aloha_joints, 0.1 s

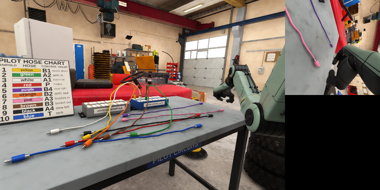R joints 59 21 101 3 -70 -54, 414 -578 916, -16 -59 -79, 95 -30 3, 11, tips 22 35 128, 23 78 131, 8 53 89, -13 49 79. Torso joints 610. Camera 133 435 1100, 71 -68 -18, -69 -73 4
[1.035, 0.360, 1.769, 0.051, -1.218, -0.946, 0.10, 0.022, 0.035, 0.128, 0.023, 0.078, 0.131, 0.008, 0.053, 0.089, -0.013, 0.049, 0.079, 0.610]

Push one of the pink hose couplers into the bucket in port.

[1.010, 0.325, 1.778, -0.001, -1.157, -0.937, 0.10, 0.022, 0.034, 0.129, 0.023, 0.079, 0.131, 0.008, 0.053, 0.089, -0.013, 0.048, 0.079, 0.610]
